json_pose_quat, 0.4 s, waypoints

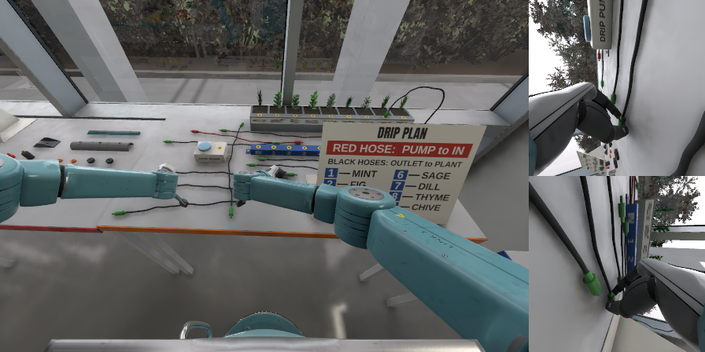R 555 -82 13, 0 -71 -71, 100 -4 4, 4, tips 14 33 124, 15 61 126, 6 43 74. L 569 388 12, 7 70 -71, -100 6 -4, 6, tips 13 -31 124, 16 -62 125, 7 -43 74. Base. Head 0 50. Camera 146 0 555, 64 0 -76, 0 -100 0
{"right": {"position": [0.555, -0.082, 0.013], "rotation": [0.279, 0.671, 0.635, -0.263], "gripper": 0.004, "thumb": [0.014, 0.033, 0.124], "index": [0.015, 0.061, 0.126], "middle": [0.006, 0.043, 0.074]}, "left": {"position": [0.569, 0.388, 0.012], "rotation": [0.289, -0.639, 0.667, 0.250], "gripper": 0.006, "thumb": [0.013, -0.031, 0.124], "index": [0.016, -0.062, 0.125], "middle": [0.007, -0.043, 0.074]}, "base": [0.000, 0.000, 0.000], "head": [0.000, 0.871]}

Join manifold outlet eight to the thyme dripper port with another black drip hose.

{"right": {"position": [0.555, -0.083, 0.010], "rotation": [0.274, 0.668, 0.641, -0.263], "gripper": 0.001, "thumb": [0.016, 0.042, 0.122], "index": [0.018, 0.048, 0.123], "middle": [0.006, 0.043, 0.072]}, "left": {"position": [0.570, 0.388, 0.011], "rotation": [0.289, -0.639, 0.668, 0.250], "gripper": 0.000, "thumb": [0.015, -0.038, 0.124], "index": [0.017, -0.057, 0.125]}, "base": [0.001, -0.001, -0.001]}
